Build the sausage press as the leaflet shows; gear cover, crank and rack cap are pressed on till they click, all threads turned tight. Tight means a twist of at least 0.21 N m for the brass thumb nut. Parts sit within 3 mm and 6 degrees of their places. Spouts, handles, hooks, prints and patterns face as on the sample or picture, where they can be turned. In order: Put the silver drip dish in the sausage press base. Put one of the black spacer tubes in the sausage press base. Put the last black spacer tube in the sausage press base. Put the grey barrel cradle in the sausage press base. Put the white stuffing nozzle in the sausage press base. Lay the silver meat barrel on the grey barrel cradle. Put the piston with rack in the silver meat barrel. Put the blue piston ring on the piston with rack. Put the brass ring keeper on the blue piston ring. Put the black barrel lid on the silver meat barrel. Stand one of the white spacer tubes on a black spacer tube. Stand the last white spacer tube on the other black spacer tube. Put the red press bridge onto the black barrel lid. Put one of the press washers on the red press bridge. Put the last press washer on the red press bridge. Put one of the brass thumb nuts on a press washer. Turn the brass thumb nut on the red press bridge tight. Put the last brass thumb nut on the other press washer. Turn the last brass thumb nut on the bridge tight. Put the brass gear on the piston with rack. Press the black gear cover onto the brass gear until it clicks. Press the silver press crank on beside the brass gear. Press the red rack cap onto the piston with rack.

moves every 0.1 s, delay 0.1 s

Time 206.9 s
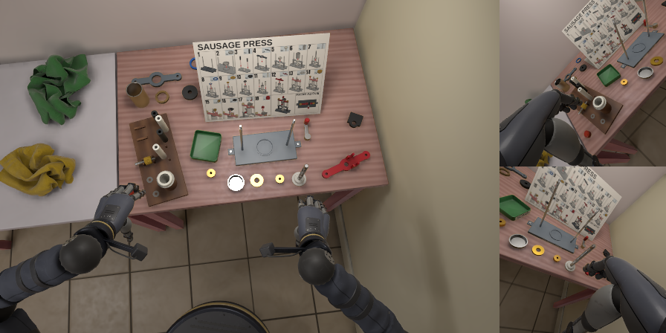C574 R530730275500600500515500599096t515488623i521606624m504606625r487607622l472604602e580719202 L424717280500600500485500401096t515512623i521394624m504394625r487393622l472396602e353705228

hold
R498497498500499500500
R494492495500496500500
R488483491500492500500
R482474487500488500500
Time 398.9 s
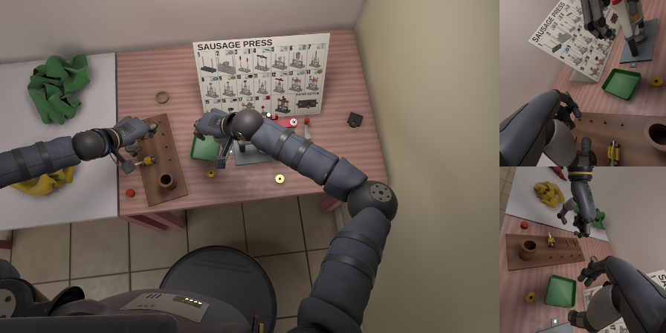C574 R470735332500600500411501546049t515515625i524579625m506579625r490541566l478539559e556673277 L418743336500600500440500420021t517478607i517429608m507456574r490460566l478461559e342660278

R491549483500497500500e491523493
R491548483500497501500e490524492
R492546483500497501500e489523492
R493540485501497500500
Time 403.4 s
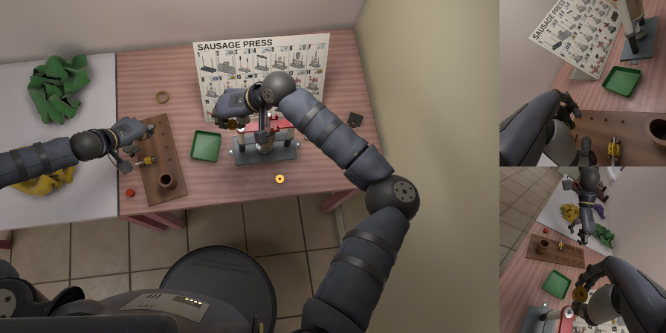C574 R487709340500600500401500517019t515530624i524565625m506565625r490543556l478541551e562659278 L418743336500600500440500420021t517478607i517429608m507456574r490460566l478461559e341660278

R506501504
hold
hold
hold
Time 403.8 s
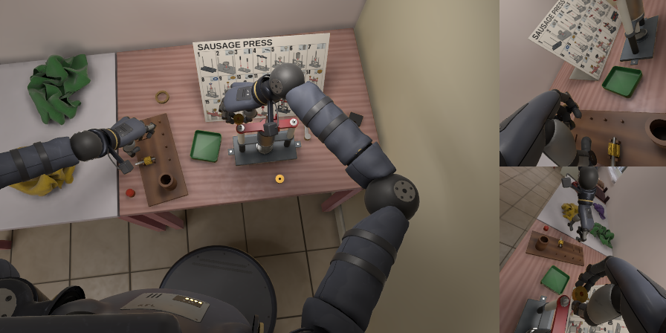C574 R490710341500600500401500515019t515530624i524565625m506565625r490543556l478541551e562660278 L418743336500600500440500420021t517478607i517429608m507456574r490460566l478461559e341660278

R501507500499500500500
R502514499
R502518499498500500500
R502517499
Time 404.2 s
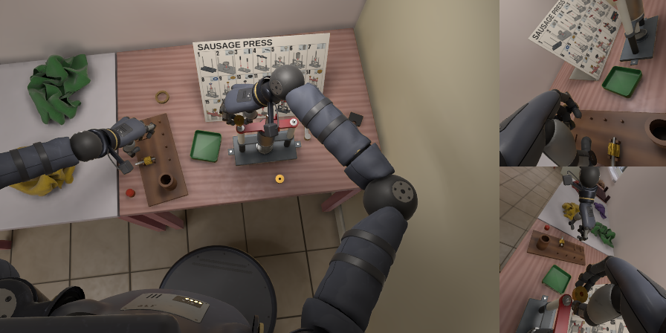C574 R490713341500600499401500516019t515530624i524565625m506565625r490543556l478541551e562662278 L418743336500600500440500420021t517478607i517429608m507456574r490460566l478461559e341660278

R501513499
R501508499
R500507499t500519494m500490496
R500508500500501500500
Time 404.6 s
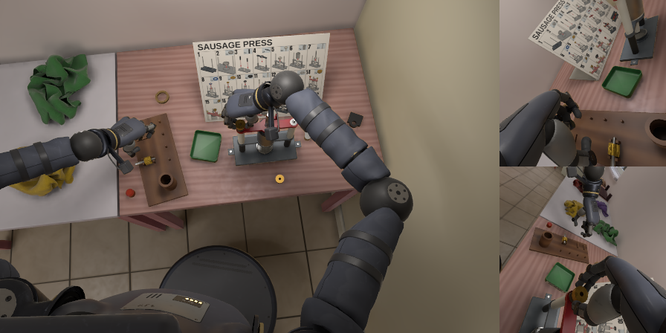C574 R490719341500600498401500516019t515531624i524565625m506565625r490543556l478541551e561664278 L418743336500600500440500420021t517478607i517429608m507456574r490460566l478461559e341660278

R500506500500507500500
R500502500500513500500
R500502499500516500500e511495494
R500502499500518500500
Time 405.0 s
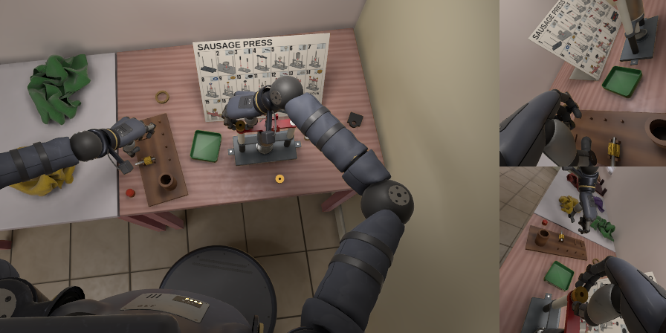C574 R490720341500600498404500528019t514530624i524564625m506565625r490543556l478541551e563664276 L418743336500600500440500420021t517478607i517429608m507456574r490460566l478461559e341660278

R500501500500519500500
R500502500500520500500
R500502500500519500500t503520494i499492498m499491497
R500501500500518500500
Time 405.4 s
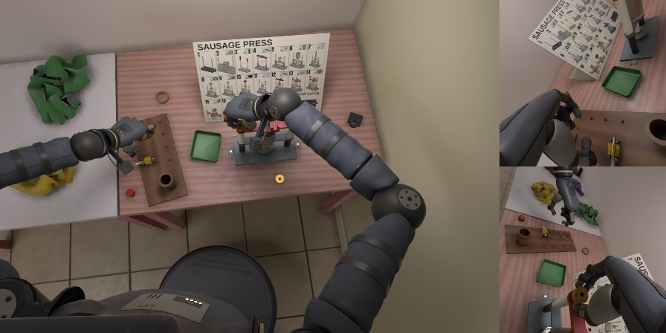C574 R490720341499600498413500550019t513530624i524564625m507565625r490543556l478541551e566663274 L418743336500600500440500420021t517478607i517429608m507456574r490460566l478461559e341660278

R500501500500515500500
R500501500500511500500
hold
R500501500500502500500
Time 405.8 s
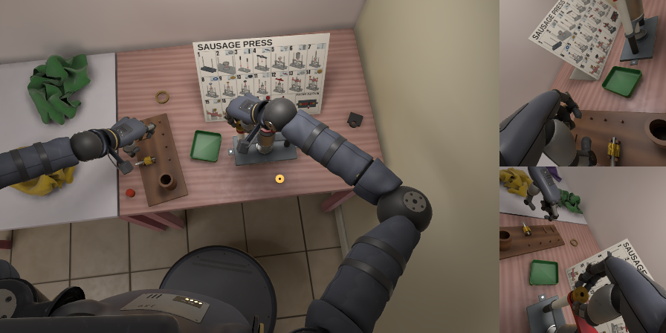C574 R490720341498600499427500568019t513530624i524564625m506565625r490543556l478541551e568662273 L418743336500600500440500420021t517478607i517429608m507456574r490460566l478461559e341660278

Rt504519494
hold
Rt503515496i499494498m500493498
R500502500t500505499i500498499m500498499
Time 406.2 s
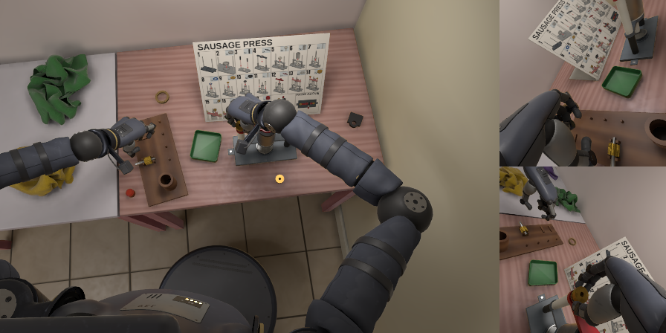C574 R490720341498600499427500568019t514530624i524564625m506565625r490543556l478541551e568662273 L418743336500600500440500420021t517478607i517429608m507456574r490460566l478461559e341660278

Rt499499500i500501500m500501500
Rt499498500i500502500m500502500
Rt499497500i500503500m500503500
Ri500503500m500503500
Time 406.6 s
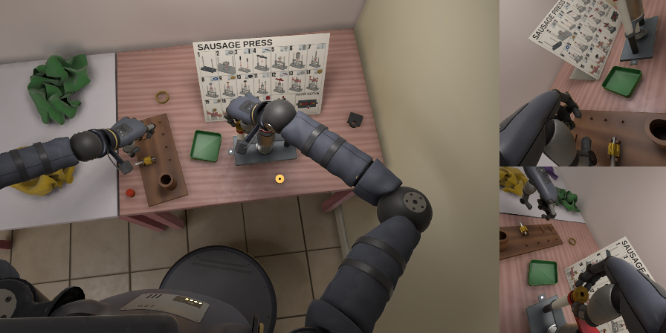C574 R490721341498600499427500569024t514528624i524566625m506567625r490543556l478541551e568662273 L418743336500600500440500420021t517478607i517429608m507456574r490460566l478461559e341660278

hold
Rt501498500m500501500r500500503l500500503
Rr500499504l500499503
Rr500498507l501498506
hold
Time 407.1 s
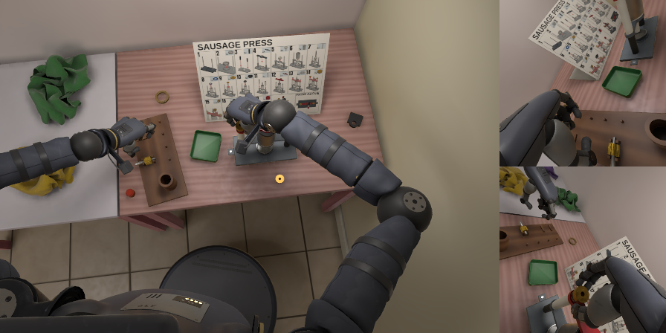C574 R490721341498600499427500568029t514525624i524569625m506569625r490542559l478541554e568662273 L418743336500600500440500420021t517478607i517429608m507456574r490460566l478461559e341660278

R499499501501500499500t501500500m501500500r500501503l500500503
R499499504501500498500r500500502l500500502
R499499515r500500502l500500502e491497508
R499500523r500499502e487497511
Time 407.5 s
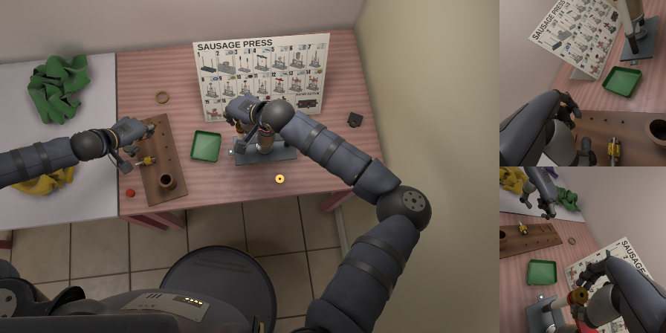C574 R490721341500600499427500568029t515525624i524569625m506569625r490541564l478540558e568662274 L418743336500600500440500420021t517478607i517429608m507456574r490460566l478461559e341660278

R494500510e493497506
R488500490
R481499481t502504499
R478500479t507505499
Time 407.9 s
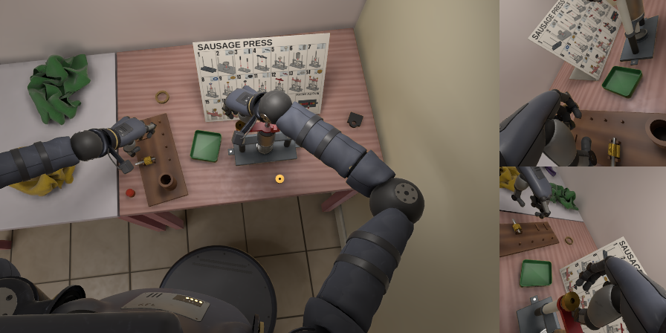C574 R489721345501600500427501569032t509521624i524569625m507569625r490540566l478539559e565661276 L418743336500600500440500420021t517478607i517429608m507456574r490460566l478461559e341660278

R492499473t512510499
R513499472t511515499
R526501491t503504500
R526501514t499499500
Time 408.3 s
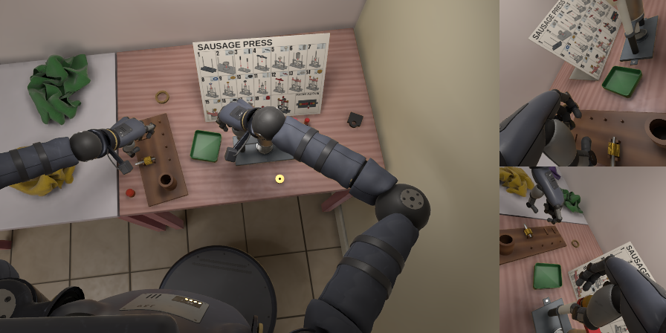C574 R487720335501600500427501568028t517526624i524569625m507569625r490540566l478539559e569661273 L417743336500600500440500420021t517478607i517429608m507456574r490460566l478461559e341660278

R529501525t497497501
R528501525m497490498
R507502524i497492499m498491498 L502500501499501500500
R479502520i497489499m500498500e476500519
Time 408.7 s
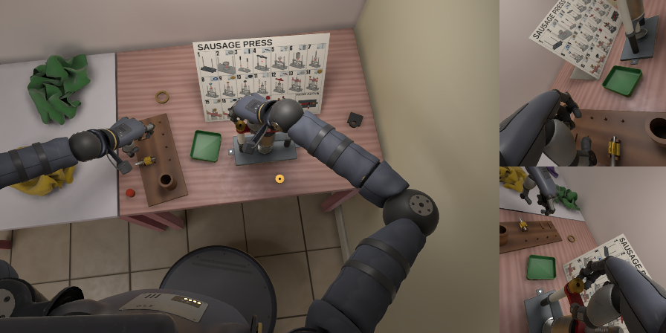C574 R496720342500600500427500568034t516525624i526577626m507570625r490540566l478539559e571660271 L417743336500600500440500420021t517478607i517429608m507456574r490460566l478461559e341660278

R470500504i499497500e481499515 L501499499500500500500
R476499488i500501500e495498504 L497501499
R478499481501500500500m500501500
R478499479
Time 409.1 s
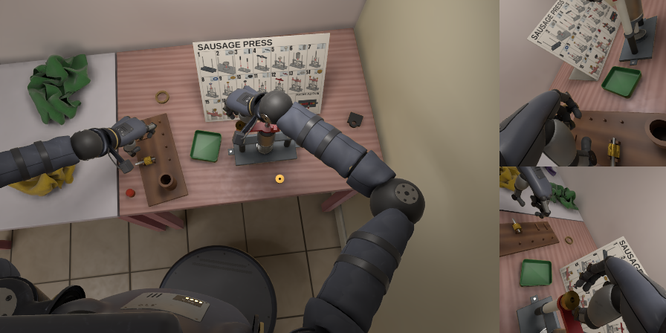C574 R488721345501600500427501569033t506520624i523568625m506568625r490540566l478539559e565660276 L418743336500600500439500421021t517478607i517429608m507456574r490460566l478461559e342660279

R493500473t513510500
R514499472t510514499 L497500500
R526501492t502504499
R526500515t499500500 L502499500
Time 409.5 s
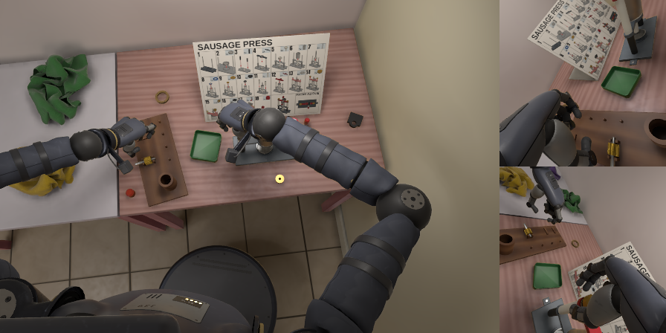C574 R488720334500600500427500568028t518526624i523569625m506570625r490540566l478539559e571661271 L417743336500600500439500421021t517478607i517429608m507456574r490460566l478461559e341660278

R529501525t497498500
R529502525m498490498
R507502524i498492499m499491498e489496511
R479501520i498489499m500498500e475499521
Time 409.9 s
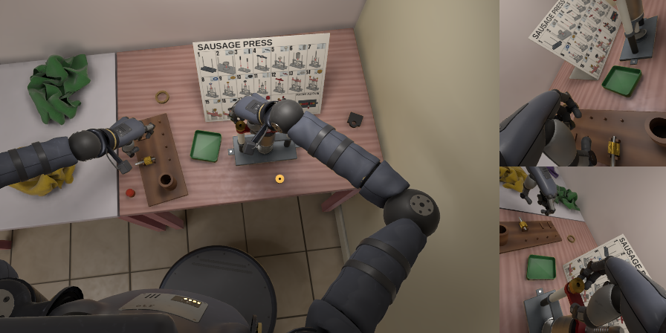C574 R497721343500600500427500568031t515525624i524573626m506569625r490540566l478539559e570660273 L417743336500600500439500421021t517478607i517429608m507456574r490460566l478461559e341660278

R469499504i500497500m500501500
R475499488
R479500482i500501500
R479500480t508503500i500501500
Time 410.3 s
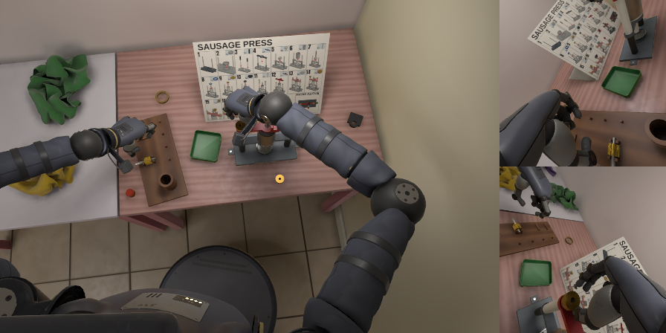C574 R489721345501600500427500569031t508522624i524568625m506569625r490540566l478539559e565660276 L418743336500600500439500421021t517478607i517429608m507456574r490460566l478461559e341660279

R493499473t513510500
R513498472t511514499 L497501499
R525500492t502504500
R526500515t498500500 L502500500
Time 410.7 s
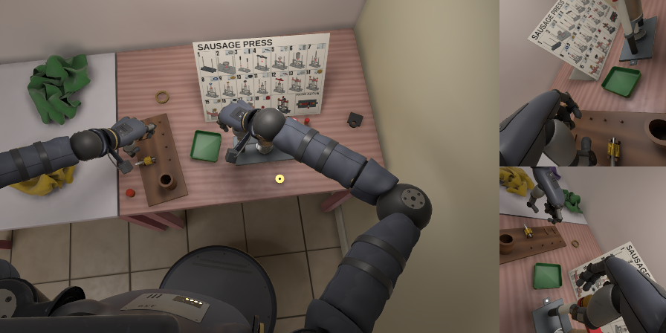C574 R487721335500600500427500568028t517525624i524569625m506569625r490540566l478539559e569660273 L417743336500600500439500421021t517478607i517429608m507456574r490460566l478461559e341660278

R530501526t497498500
R529502526m498490498e502495500
R507503524m499491498e489497510
R479501519i498490499m500498500e475500520
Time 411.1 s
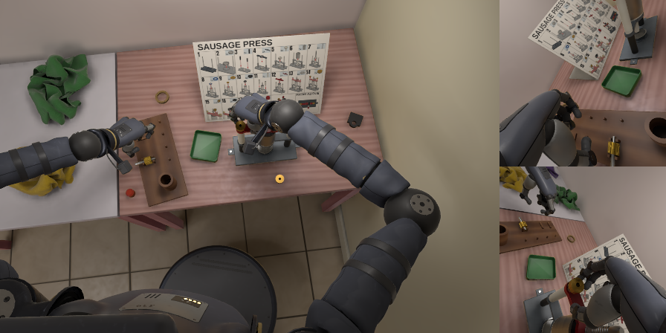C574 R497721344500600500427500568031t515525624i524573626m506569625r490540566l478539559e570659273 L417743336500600500439500421021t517478607i517429608m507456574r490460566l478461559e341660278

R469499504i500497499m500501500
R476500488i500499500
R479500482i500501500
R478500480t508503500
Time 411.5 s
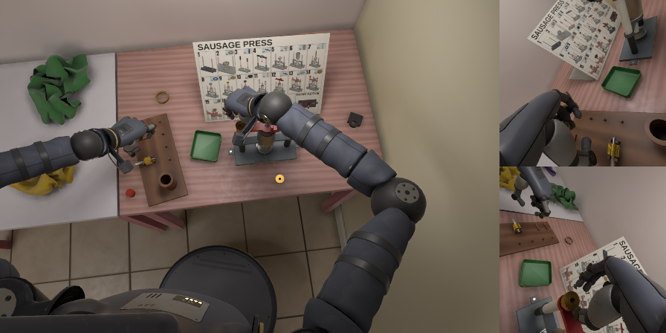C574 R488721344501600500427501569033t506520624i524568625m506569625r490540566l478539559e565659276 L418743336500600500439500421021t517478607i517429608m507456574r490460566l478461559e342660279

R494499473t513509500i500501500
R513499472t511514500 L497500500
R525500492t502504500 L497500500
R526500514t498500500 L501499500
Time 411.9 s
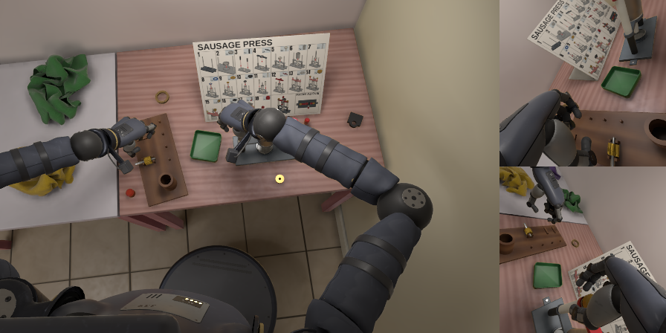C574 R488721334500600500427500568028t518526624i523569625m506570625r490540566l478539559e571660272 L417743336500600500439500421021t517478607i517429608m507456574r490460566l478461559e341660278

R530500525
R529502523m499490498
R507502511i498492499m500491498e497496504 L503500501
R481502497i498488499m500498500
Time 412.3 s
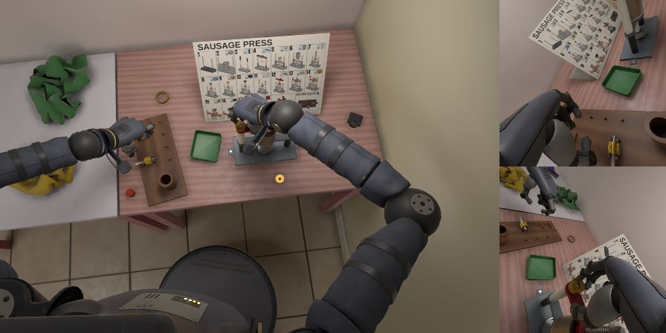C574 R496721342500600500427500568034t516525624i525578626m506570625r490540566l478539559e571659271 L417743336500600500439500420021t517478607i517429608m507456574r490460566l478461559e341660278

R476500493i499492499
R485500495i500493499m500502500 L497500498
Ri500495499m500501500
R500500500i501499500
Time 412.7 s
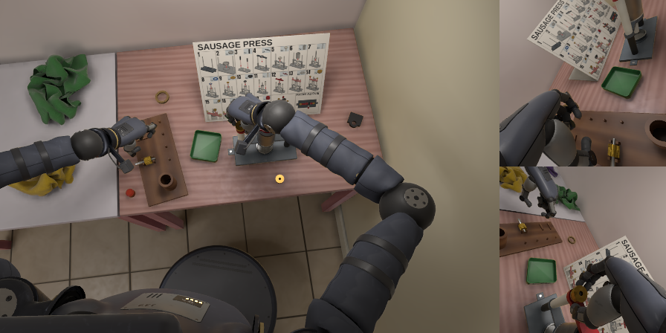C574 R490721341500600500427500568027t515525624i523566625m506569625r490540566l478539559e568659274 L417743336500600500439500421021t517478607i517429608m507456574r490460566l478461559e341660278

R502500502i501503500
R500500514i500504500
R498499523i500503500
R493499510
